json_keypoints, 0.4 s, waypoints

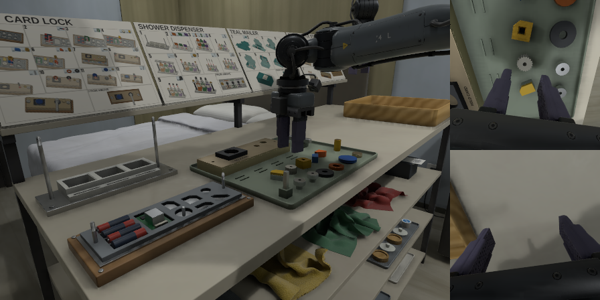R 428 -346 222, 0 0 -100, 0 100 0, 94. L 338 215 77, 0 0 -100, -97 25 0, 40. Base. Camera -42 778 271, 70 -65 -29, -69 -73 -3
{"right": {"points": [428.4, -345.5, 341.5, 428.3, -402.5, 221.6, 428.4, -288.5, 221.5]}, "left": {"points": [338.0, 215.3, 197.3, 309.2, 223.0, 77.3, 367.0, 207.8, 77.3]}, "base": [0.0, 0.0, 0.000]}

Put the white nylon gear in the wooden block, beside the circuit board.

{"right": {"points": [428.2, -345.5, 341.5, 428.2, -402.5, 221.5, 428.2, -288.5, 221.5]}, "left": {"points": [337.1, 208.5, 144.6, 309.0, 216.5, 24.5, 366.7, 200.9, 24.8]}, "base": [-0.1, 0.0, 0.000]}
